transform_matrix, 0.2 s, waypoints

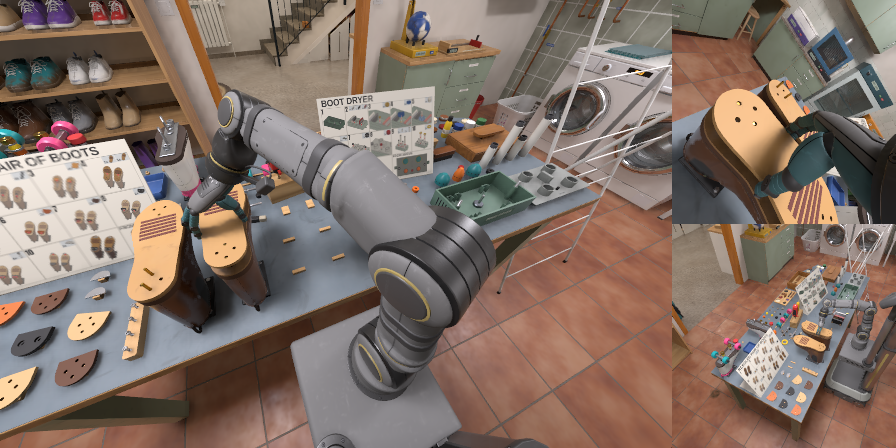R 359 233 211, 8 1 -100, -9 100 0, 73, tips 12 -2 104, 17 83 105, 3 83 106. Base. Head -22 50. Camera 11 130 553, 60 -24 -77, -37 -93 0
matrix: -0.993 -0.092 0.079 0.359 -0.092 0.996 0.006 0.233 -0.080 -0.001 -0.997 0.211; gripper: 0.073; thumb: 0.012 -0.002 0.104; index: 0.017 0.083 0.105; middle: 0.003 0.083 0.106
base: 0.000 0.000 0.000
head: -0.382 0.872

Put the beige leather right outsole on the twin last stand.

matrix: -0.992 -0.092 0.080 0.358 -0.092 0.996 0.007 0.234 -0.081 -0.001 -0.997 0.205; gripper: 0.058; thumb: 0.015 0.043 0.098; index: 0.017 0.052 0.104; middle: 0.003 0.068 0.105
head: -0.382 0.871
